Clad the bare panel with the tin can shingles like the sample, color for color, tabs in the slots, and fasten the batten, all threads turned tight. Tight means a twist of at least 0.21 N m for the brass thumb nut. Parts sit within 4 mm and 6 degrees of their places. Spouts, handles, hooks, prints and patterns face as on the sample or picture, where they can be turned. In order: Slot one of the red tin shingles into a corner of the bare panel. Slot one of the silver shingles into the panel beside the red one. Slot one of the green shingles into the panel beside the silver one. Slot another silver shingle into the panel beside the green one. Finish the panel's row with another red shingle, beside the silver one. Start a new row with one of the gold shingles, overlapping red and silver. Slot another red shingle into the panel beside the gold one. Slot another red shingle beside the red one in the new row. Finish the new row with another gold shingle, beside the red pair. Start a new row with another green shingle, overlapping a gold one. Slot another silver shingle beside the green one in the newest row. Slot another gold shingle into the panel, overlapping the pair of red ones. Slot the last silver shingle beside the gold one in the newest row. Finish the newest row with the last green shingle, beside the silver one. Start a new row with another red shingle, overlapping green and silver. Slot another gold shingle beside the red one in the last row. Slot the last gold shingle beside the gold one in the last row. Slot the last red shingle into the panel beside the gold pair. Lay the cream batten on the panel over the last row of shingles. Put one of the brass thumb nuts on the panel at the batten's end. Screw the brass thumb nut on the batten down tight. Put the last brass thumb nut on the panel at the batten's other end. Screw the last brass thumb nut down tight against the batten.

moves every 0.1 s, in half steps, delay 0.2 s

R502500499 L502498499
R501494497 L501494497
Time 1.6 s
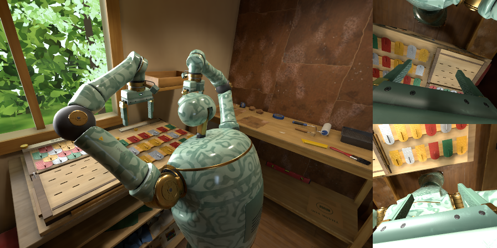C523 R510563452500600500565500576110e557543495 L455567409500600501435501424110e431546350

R503484497e510482492 L503484497e508482493
R505472496501500502500e515468489 L505472496501500502500e515466489
R507458496e518458485 L507458496e519456487
R505450496e518450479 L505450496e523450488
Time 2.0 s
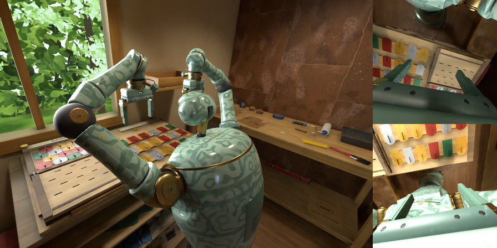C523 R511559452500600500565500576110e559539494 L455564409500600501435501424110e433542348

R501450497e518448477 L499450498e524448490
R502452499e514452480 L500452500e520452491
R502456499e512456485 L502456499e516456492
R500460500e510456486 L500460500e514458493
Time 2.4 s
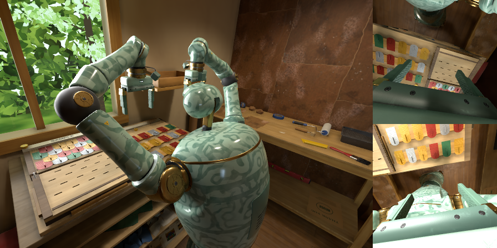C523 R511548451499600500565500576110e563528489 L456552408500600501435501424110e438530346

R500460500e510458486 L500460500e514458493
R500462500e509460489 L500462500e513460494
R500462500e509460489 L500464500e511460494
R500460500e508458487 L500460500e513458494
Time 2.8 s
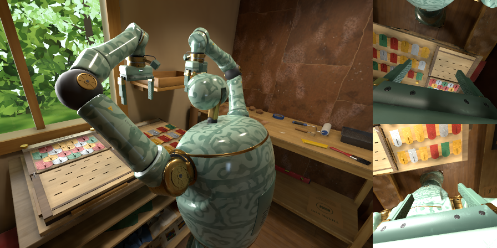C523 R511539451499600500565501576110e565519486 L456544408500600501435501424110e441521345

R500460500e508456487 L500460500e515458495
R498462501e509458489 L500462500e513458495
R498462501e507458489 L498462501e511458496
R498464501e506460492 L498464501e513456494
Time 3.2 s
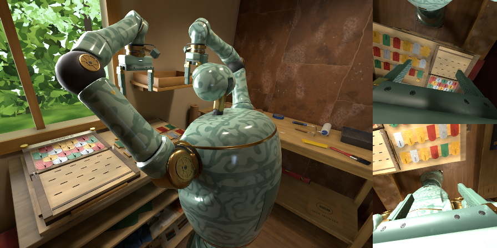C523 R511531452499600500565500576110e567509483 L456535408500600501435501424110e444511344

R499472503e505464496 L498474501e518452490
R499484503499500498500e502478499 L498486501e514468491
R499496503e500492500 L499496503
hold
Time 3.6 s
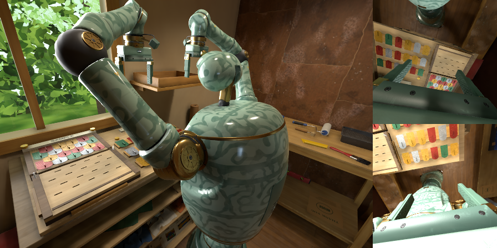C523 R511525452500600500565500576110e568502482 L455529409500600501435501424110e447502342

hold
hold
hold
B501497499
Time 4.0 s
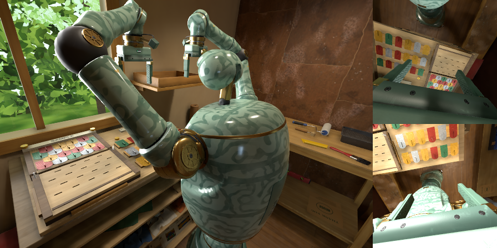C523 R510525452500600499565500576110e568502482 L455530409500600501435501424110e447503343

L500498500499500498500 B504489498
B508476495
B512463493
B516453491
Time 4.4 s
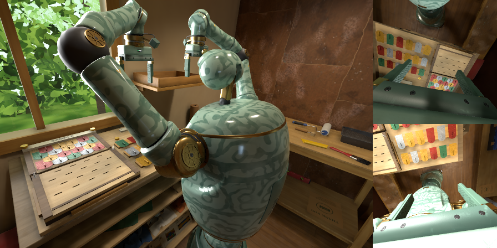C523 R512525456501600500566499575110e571502487 L456529414501600501435502424110e449503349

B518446489
B518444489
B518446490
B517451490
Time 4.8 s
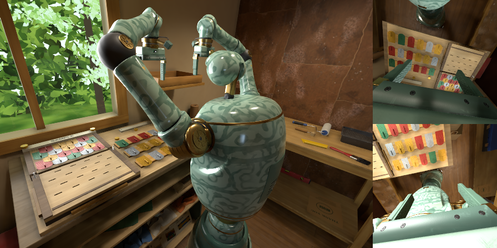C523 R525525481500600500568500573110e583502509 L467529440501600501432501426110e457503374

B514459492
L499500496 B510471494
B505484496
hold
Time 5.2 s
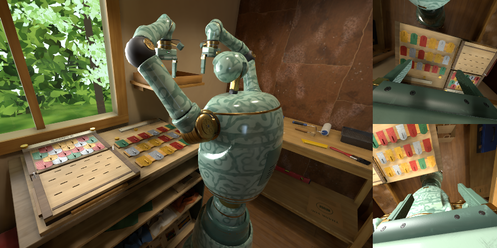C523 R535525501500600499570501572110e594502526 L477529461500600500430500428110e465502394

hold
hold
hold
hold
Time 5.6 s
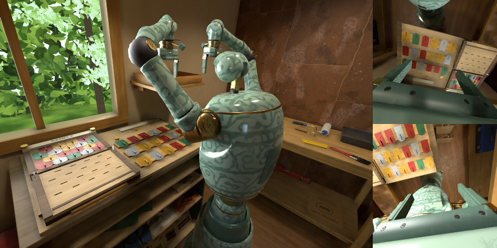C523 R535525500500600500570500571110e595502527 L477529461501600501430501428110e465502395

hold
hold
hold
hold
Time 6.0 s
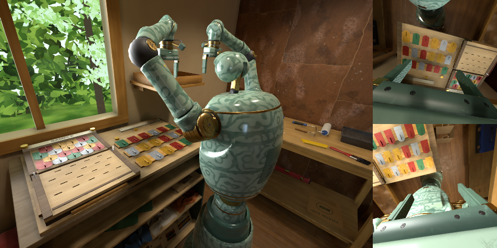C523 R535525501500600500570500571110e595502527 L477529461501600501430501428110e465503396

R513512513500506500500 L493514504500484500460
R523526524500514500500 L482532508500464500460
R534540537500520500500 L469552515500444500460
R541548547500524500500 L460566518501428502460
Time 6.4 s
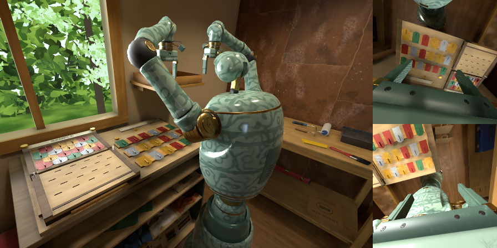C523 R538528503500600500574500568110e597504530 L475533462501600501441501420077e463504396

R545550550500526500500 L456574519501420502460
R545550550500528500500 L458574519500418500485
R545552550500528500500 L455574517500418500500
R547552550500526500500 L454574520501416502500
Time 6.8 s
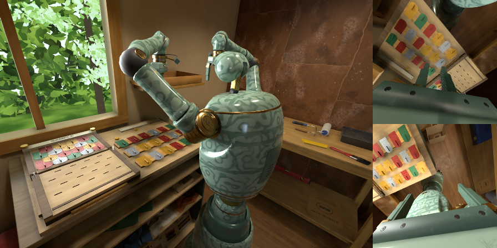C523 R547539514500600499585501552110e609514538 L465549467500600501495501400024e455513398

R546552548502526499500 L456576519501416502500
R544552548501528497500 L458574519501418502500
R544550548499528498500 L455574517501418502500
R544550548500526500500 L456574519501418502500
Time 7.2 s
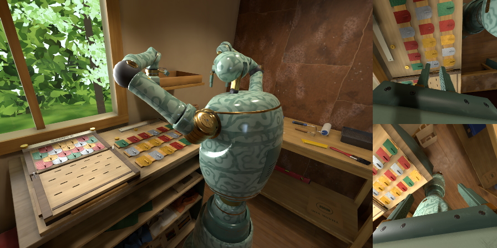C523 R557551526500600499594500533110e621525543 L455566471500600500556500417024e448523400

R545552550502526499500 L456574519501416502500
R547552550502526499500 L456574519501416502500
R544550548500526500500 L456574519501418502500
R544550548500526500500 L458574519501418502500
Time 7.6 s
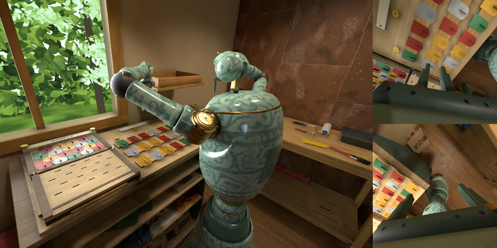C523 R567563537500600499599500513110e633537544 L445583476500600500594500467024e444533404

R545550550502526499500 L456576519503418501500
R544550548502526499500 L456574519503418501500
R544552548500528500500 L456574519501418502500
R544550548500526500500 L458574519501420502500
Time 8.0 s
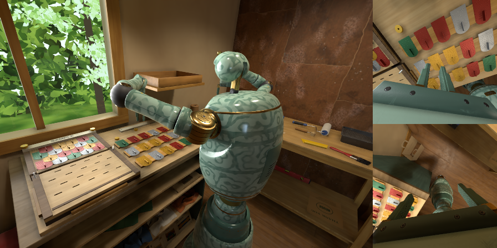C523 R577575548499600499600500492110e643550542 L435600480500600500596500529024e441544409

R534540539502520499500 L469580515501438502500
R524528528502516499500 L478584510501458502500
R513512514 L489566504503478501500
L498546501
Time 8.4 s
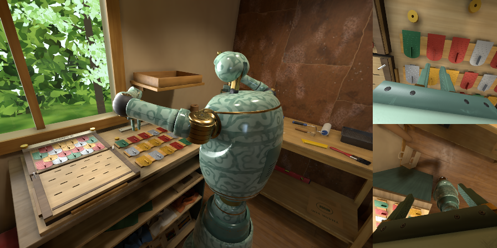C523 R585584557499600499597501476110e648560539 L427618484500600499571500570024e440555414

L502526499
L502512499
L500504500
L500502500
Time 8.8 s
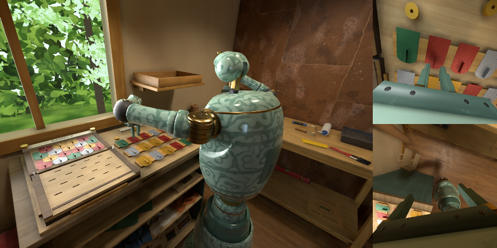C523 R585585557499600500597500475110e648560538 L427625484500600500569500572024e440559414

hold
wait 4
L501498497
hold
hold
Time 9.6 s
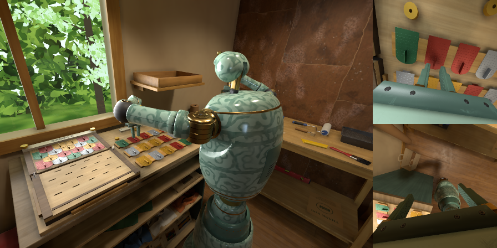C523 R585585557499600500597500475110e648560538 L427625484500600500569500572024e440560414

hold
L498508501
L496518499
L496522499
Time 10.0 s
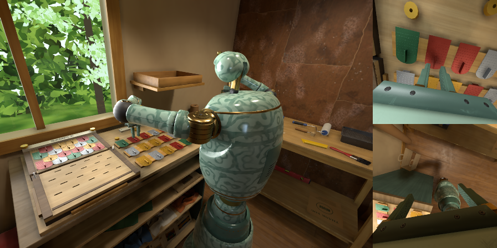C523 R585585557499600500597500475110e648560538 L427626484500600500569500572024e440560414

L499522498
L502516499
L500508500
hold
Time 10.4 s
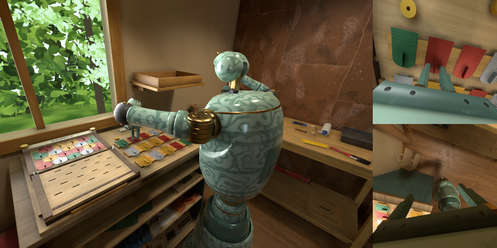C523 R585585557499600500597500475110e648560538 L426631484500600500569500572024e440563414

hold
L502500499499500498476
hold
hold
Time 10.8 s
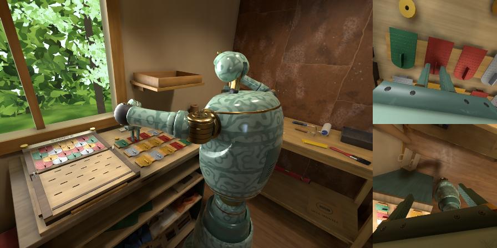C523 R585585557499600500597500475110e648560538 L426631484500600500569500572019e440563415

L499498498
L499494498
L500476500
L499454496
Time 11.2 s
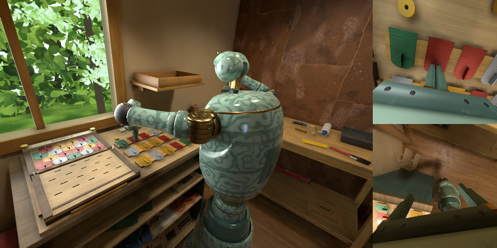C523 R585585557499600500597500475110e648560538 L426631484501600500569500572003e440563415

L496434476
L490426451
L484448421
L480478399497500499500
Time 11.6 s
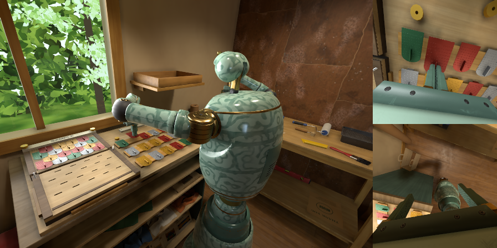C523 R585585557499600500597500475110e648560538 L425618479500600500569500572003e438555408

R499500498 L478494391
L477498389
L477500389497500499500
L477500389497500497500
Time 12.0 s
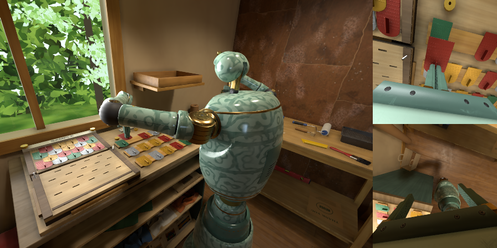C523 R585585557499600500597500475110e648560538 L420615456500600500569500572003e437554386

L477500389
L478500391
L477500389
L477500389497500499500
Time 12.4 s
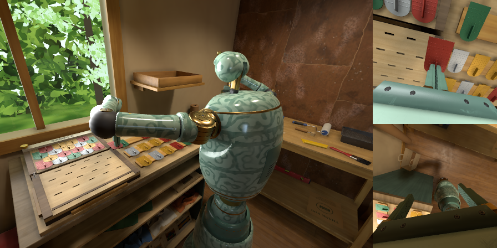C523 R585585557499600500597500475110e648560538 L415615432501600499569500572003e441555366

L478500391
L477500389
L478498391497500499500
L477498389
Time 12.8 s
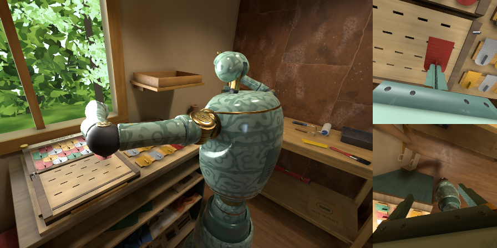C523 R585585557499600500597500475110e648560538 L410615408502600499569499572003e449559349

L475498390
L475500390497500499500
L475500390
L475500390e531518473
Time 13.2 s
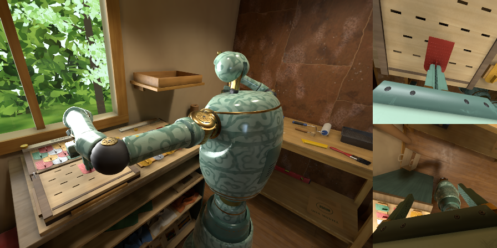C523 R585585557499600500597500475110e648560538 L405615384503600498569499572003e457564338

L478502391e526522478
L478506400497500499500
L485520431
L492530465
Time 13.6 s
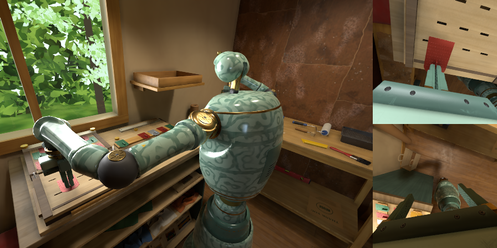C523 R585585557499600500597501475110e648560538 L400616361504600498569499572003e463568332

L497524486
L501512496
L500506500
hold
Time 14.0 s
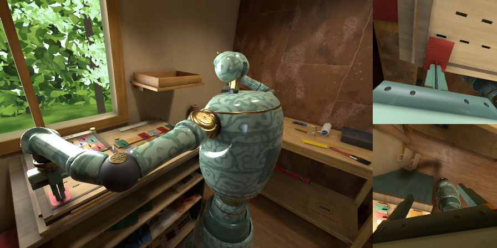C523 R585585557499600500597500475110e648560538 L399621357504600497569500572003e464569332

L500500500
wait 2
L496502501
L493504504499498503500
L495506504
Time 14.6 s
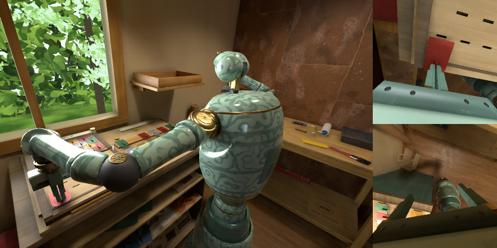C523 R585585557499600500597500475110e648560538 L399621357504600497569500572003e464568332

L499506503
L500510500
L500514500
L500512500
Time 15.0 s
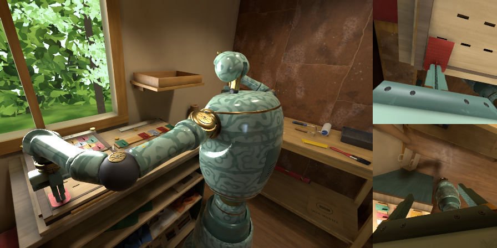C523 R585585557499600500597500475110e648560538 L398623357503600497569501573003e463568332

L500508500
L502504499
hold
hold
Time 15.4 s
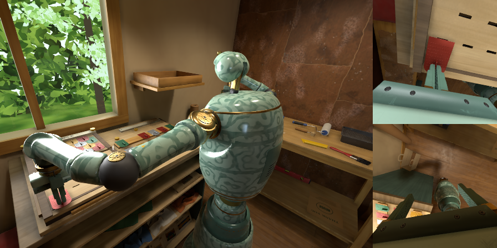C523 R585585557499600500597500475110e648560538 L398626357503600497569501573003e463568332

hold
L500498500500500500521
hold
hold
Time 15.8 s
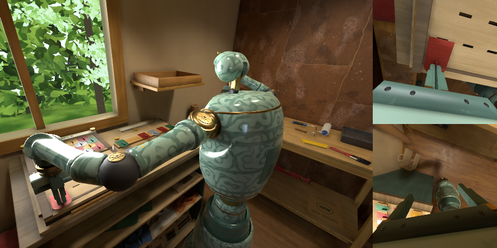C523 R585585557499600500597500475110e648560538 L398626357503600497569501573021e463568332

hold
L500492500
L500478500
L506472513
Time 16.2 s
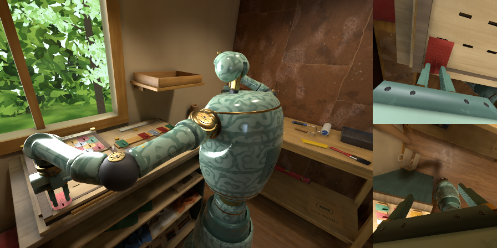C523 R585585557499600500597500475110e648560538 L398625357503600497569501573024e463568332

L514476535
L525484561
L532492582
L538498593502500499500
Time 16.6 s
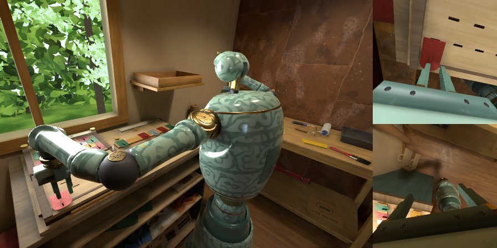C523 R585585557499600500597500475110e648560538 L401620365502600496569501573024e463568333

L539502595503500501500
L539502597
L539500597
L539500595502500499500
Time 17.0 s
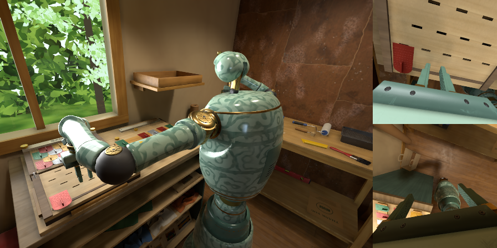C523 R585585557500600500597500475110e648560538 L409620386501600497569501573024e459565336

L539500595504500501500
L539498595e465476541
L539500597e461470553
L539500597e461472560
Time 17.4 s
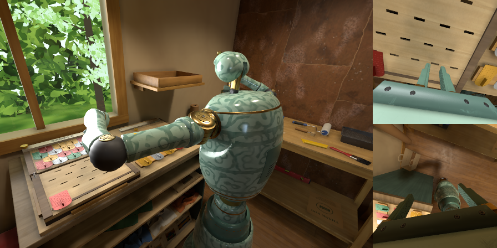C523 R585585557500600500597500475110e648560538 L417620407501600498569501573024e451561345

L539500595503500501500e464474567
L537498595
L537498595
L539502595503502501500
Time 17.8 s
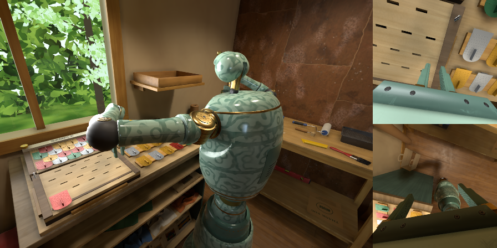C523 R585585557500600500597500475110e648560538 L426620428500600498569501572024e443555360

L535506591
L528512571
L515524539
L505524513
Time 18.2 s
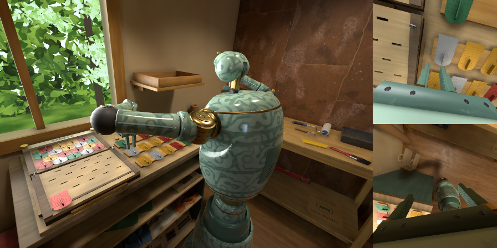C523 R585585557500600500597500475110e648560538 L434621447500600498570501572024e438553377

L499514503
L500506500
L500504500
L500502500
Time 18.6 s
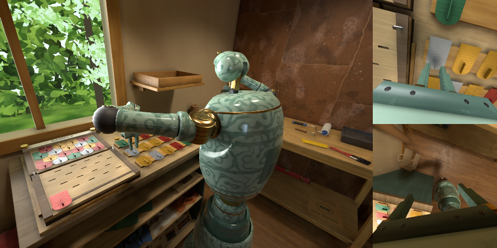C523 R585585557499600500597500475110e648560538 L434625449500600499569501572024e438555379

hold
hold
L501510502502498499500
L501520502
L500522500
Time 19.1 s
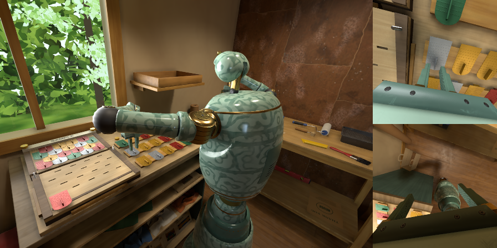C523 R585585557499600500597500475110e648560538 L434626449500600499569500572024e438556379

L500520500503500501500
L502514499
L502508499
hold
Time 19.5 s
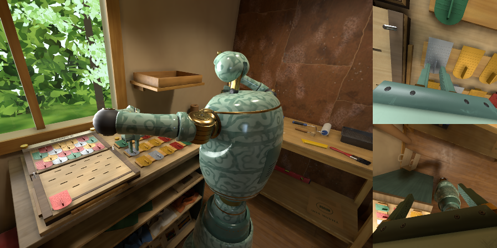C523 R585585557499600500597500475110e648560538 L434631449500600501569500573024e437558379

hold
L500500500500500500476
hold
hold
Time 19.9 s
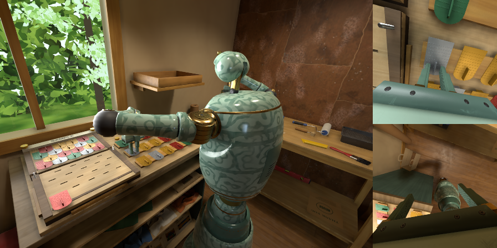C523 R585585557499600500597500475110e648560538 L434632449500600501569500573024e437558379

hold
L499494498
L499478498
L499456498
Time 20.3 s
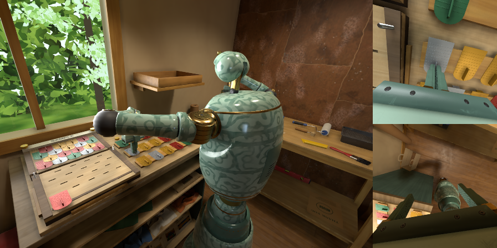C523 R585585557499600500597500475110e648560538 L434632449500600501569500573003e437558379

L497432486e507464483
L492420469e511462465
L481440439497500499500
L474470412
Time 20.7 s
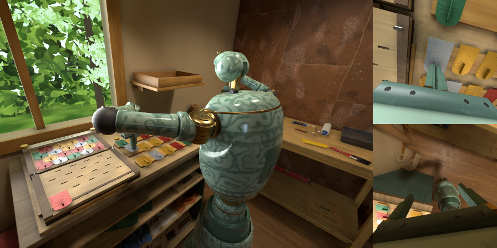C523 R585585557499600500597500475110e648560538 L433620447499600501569499572003e439552374

L468488399
L469496396497500499500
L469500396
L469502396497500499500
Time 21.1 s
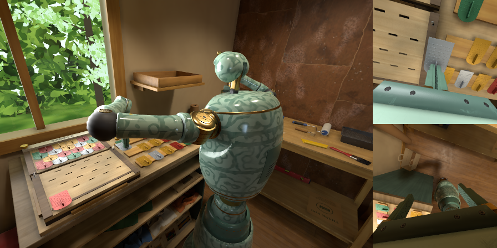C523 R585585557499600500597500475110e648560538 L427614428500600501569499572003e445555356

L469502396
L469500396496500499500
L467500397496500499500
L469500396
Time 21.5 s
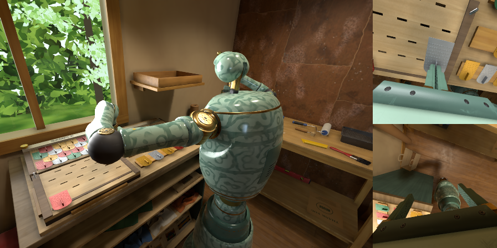C523 R585585557499600500597500475110e648560538 L421614406501600500569499572003e455563341

L468500395497498499500
L468502395
L470508398496500499500e530522477
L473518410e522518484
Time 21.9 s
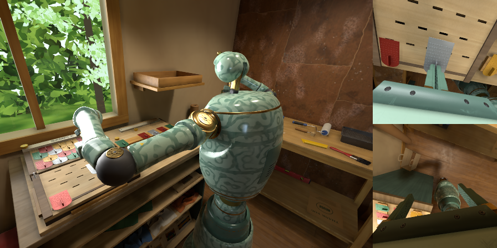C523 R585585557499600500597500475110e648560538 L414614384502600499569499573003e464569332

L483528443497500499500e514514491
L493534473e507508496
L497524491
L499512496
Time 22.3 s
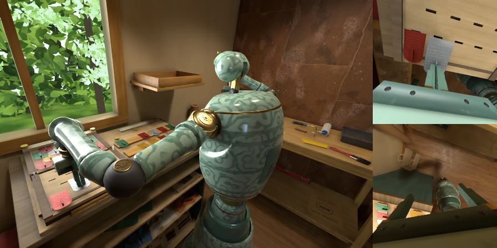C523 R585585557499600500597500475110e648560538 L409619368503600498569499573003e467572329

L501506497
L502504499
hold
hold
